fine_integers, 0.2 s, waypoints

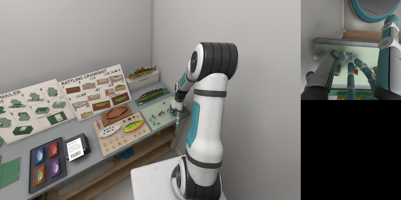R 502 -146 39, 0 0 -100, 57 82 0, 19, tips 0 -17 147, 109 -35 133, 10 14 147, -10 14 146, -111 -36 130. Base. Camera 18 167 814, 63 -16 -76, -25 -97 0
50245,-14579,3893,-9421,-29953,-57,1859,0,-1722,14670,10859,-3536,13313,1030,1398,14651,-1028,1390,14648,-11143,-3635,13048,0,0,0

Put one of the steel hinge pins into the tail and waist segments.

50219,-14612,3631,-9427,-29968,-55,1828,0,-1729,14670,11259,-3636,12913,1001,1411,14704,-989,1383,14701,-11359,-3716,12824,-12,9,0
